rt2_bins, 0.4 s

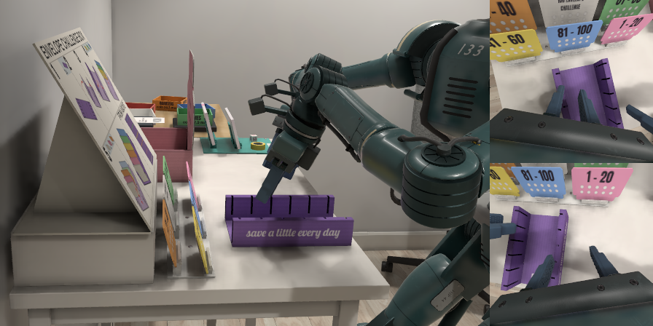R 407 -95 97, 41 15 -90, 33 -94 -1, 67. L 455 50 96, 36 -22 -91, -42 -90 5, 27. Base. Camera 630 999 414, -13 -95 -27, -99 13 4

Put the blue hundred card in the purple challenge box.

0 130 117 135 119 125 184 127 154 118 134 132 127 68 198 128 128 128
